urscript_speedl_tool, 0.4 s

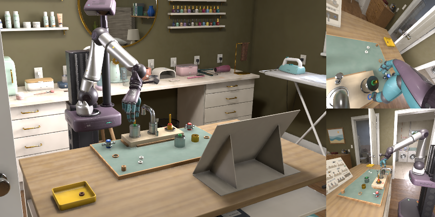R -137 525 1636, 0 100 0, -28 0 -96, 64, tips 15 7 124, 24 86 125, 7 86 125, -10 40 66, -21 40 59. Base. Camera 674, 0 28 96, 100 -1 0

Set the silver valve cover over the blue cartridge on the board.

speedl(in_tool([0.000, -0.001, 0.094, 0.00, 0.00, 0.00]), a=5)
rq_move(121)
set_thumb([0.000, 0.018, 0.000])
set_index([0.000, -0.018, 0.000])
set_middle([0.000, -0.018, 0.000])
set_ring([0.000, 0.000, 0.000])
set_little([0.000, 0.000, 0.000])
set_base([0.000, 0.000, 0.000])
